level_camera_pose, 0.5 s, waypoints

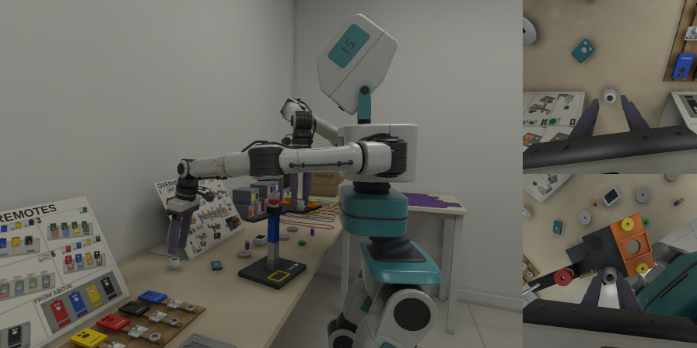R 124 209 977, -2 100 -3, 92 3 40, 30. L -270 351 953, -20 98 6, -26 0 -97, 52. Base. Camera 429, 0 12 99, 100 0 0
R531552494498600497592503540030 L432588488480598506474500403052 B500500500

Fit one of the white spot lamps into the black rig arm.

R531555494498600497592503540000
